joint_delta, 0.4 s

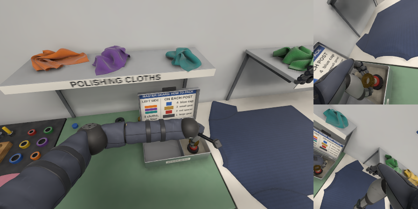R joints 30 89 7 114 89 -90 23, 428 -436 448, 0 0 -100, 100 0 0, 96, tips 15 -12 123, 21 106 124, 4 106 125, -13 107 122, -28 104 102. L joints 64 -1 -89 82 35 -64 54, 497 -182 104, 0 0 -100, -81 59 0, 40, tips 14 -19 124, 23 -73 125, 6 -74 125, -10 -43 56, -22 -42 51. Torso joints 762. Head 0 43. Camera 133 -1 678, 73 0 -68, 0 -100 0

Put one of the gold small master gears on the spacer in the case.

R500498501500499498500500 L495486498480494507499486t501483497i499509498m500508497r500501501l501500500
